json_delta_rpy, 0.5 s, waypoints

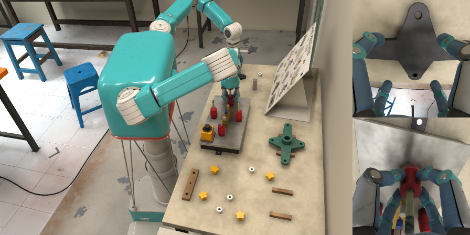R 370 89 82, 0 0 -100, 72 -70 1, 25, tips 0 -20 122, 18 0 123, 0 19 122, -21 0 122. L 384 377 52, -2 0 -100, 60 -80 -1, 90, tips 0 51 123, 52 0 123, 0 -52 123, -52 0 123. Base. Camera 361 -1049 983, -17 74 -66, 99 11 -13

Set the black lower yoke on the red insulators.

{"right": {"position": {"x": -0.2, "y": 0.0, "z": -1.1}, "rotation": {"roll": -0.1, "pitch": 0.0, "yaw": 0.1}, "grip": 0.08, "thumb": {"thumb_x": 0.0, "thumb_y": 10.5, "thumb_z": -4.9}, "index": {"index_x": -16.0, "index_y": -2.0, "index_z": -9.0}, "middle": {"middle_x": -1.0, "middle_y": -16.9, "middle_z": -8.9}, "ring": {"ring_x": 16.0, "ring_y": -2.0, "ring_z": -8.0}}, "left": {"position": {"x": 4.2, "y": -8.2, "z": -34.0}, "grip": 0.65, "thumb": {"thumb_x": 0.0, "thumb_y": 0.4, "thumb_z": -0.1}, "index": {"index_x": -8.6, "index_y": 0.0, "index_z": 0.0}, "middle": {"middle_x": 0.0, "middle_y": 8.6, "middle_z": 0.0}, "ring": {"ring_x": 8.6, "ring_y": 0.0, "ring_z": 0.0}}}
